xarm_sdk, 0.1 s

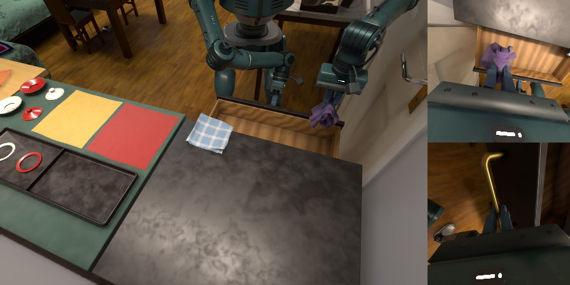R 316 77 674, 56 -20 -81, 76 -27 59, 10. L 546 178 913, 0 0 -100, -35 -94 0, 11. Base. Camera 1061 -118 1414, -60 -6 -79, -3 100 -5
right.set_servo_cartesian([316.3, 76.9, 673.8, 143.7, 0.1, 70.7])
right.set_gripper_position(75)
left.set_servo_cartesian([545.8, 178.5, 913.1, -180.0, 0.0, -20.3])
left.set_gripper_position(88)
base.move(0.0, 0.0, 0.0)

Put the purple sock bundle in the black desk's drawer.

right.set_servo_cartesian([314.9, 76.9, 674.8, 143.7, 0.1, 70.7])
right.set_gripper_position(230)
left.set_servo_cartesian([545.7, 178.5, 913.2, -179.9, 0.0, -20.3])
left.set_gripper_position(48)
